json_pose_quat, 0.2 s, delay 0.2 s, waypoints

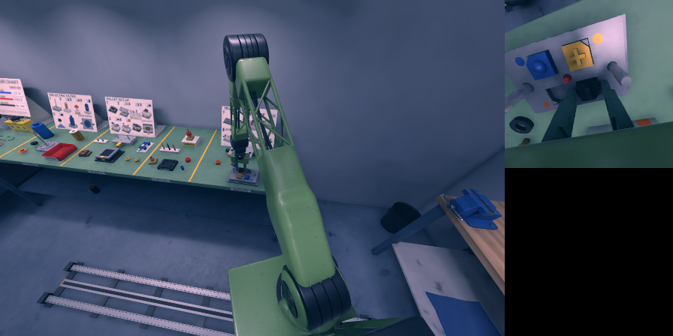R 783 69 40, 0 0 -100, 42 91 0, 41. Base. Camera 19 176 858, 67 -16 -72, -23 -97 0
{"arm": {"position": [0.783, 0.069, 0.040], "rotation": [0.000, -0.213, -0.977, 0.000], "gripper": 0.041}, "base": [0.000, 0.000, 0.000]}

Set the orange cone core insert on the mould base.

{"arm": {"position": [0.791, 0.079, 0.101], "rotation": [-0.002, -0.210, -0.978, -0.001], "gripper": 0.056}}
